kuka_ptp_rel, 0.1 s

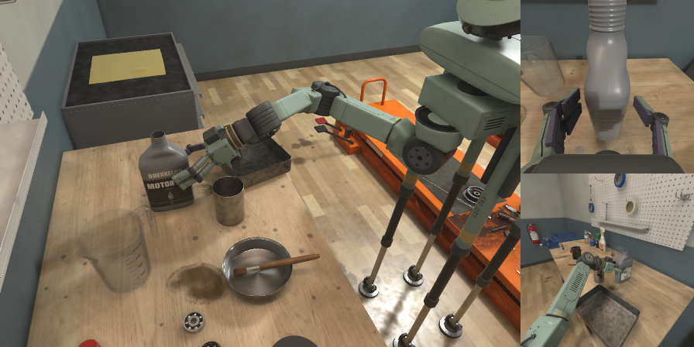R joints 64 94 -73 107 -129 62 -127, 903 -103 112, 89 -5 -45, -5 -100 1, 85. Torso joints 575. Camera 917 616 674, -23 -73 -64, -95 30 0

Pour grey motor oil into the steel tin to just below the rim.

PTP_REL {A1 -0.75, A2 -0.21, A3 -0.52, A4 -1.31, A5 -0.36, A6 -0.70, A7 -0.28}
